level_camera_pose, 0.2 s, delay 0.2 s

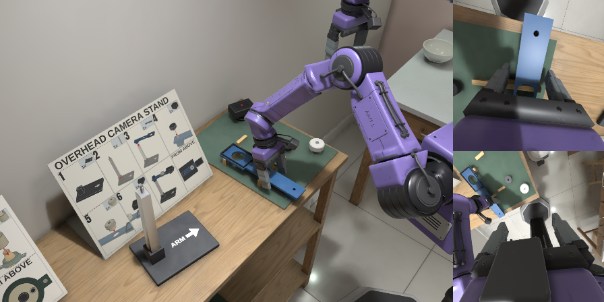R 326 639 1048, 0 100 0, 84 0 55, 94. L 149 978 896, 24 95 -20, -65 0 -76, 72. Camera 1024, 0 70 72, 100 0 0
R581660512500600500584500555094 L537744474524595480435500424072

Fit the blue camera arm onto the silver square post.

R582660512 L537745474524595480435500424072
